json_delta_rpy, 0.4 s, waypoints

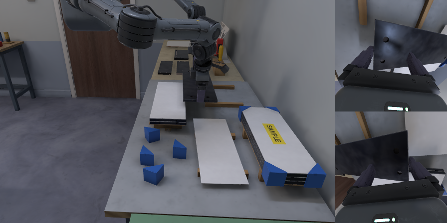R 474 -199 142, 0 33 -94, 0 -94 -33, 94. L 473 120 142, 1 -33 -94, 2 -94 33, 94. Base. Camera 389 -1183 554, -5 88 -46, 100 6 0

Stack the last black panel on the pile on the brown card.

{"right": {"position": {"x": -70.6, "y": -43.6, "z": 0.2}, "rotation": {"roll": 2.5, "pitch": 0.2, "yaw": 0.0}}, "left": {"position": {"x": -69.5, "y": -69.6, "z": 1.8}, "rotation": {"roll": -2.9, "pitch": -0.2, "yaw": -0.7}}, "base": {"forward": 0.1, "left": 0.0, "turn_left": 0.0}}
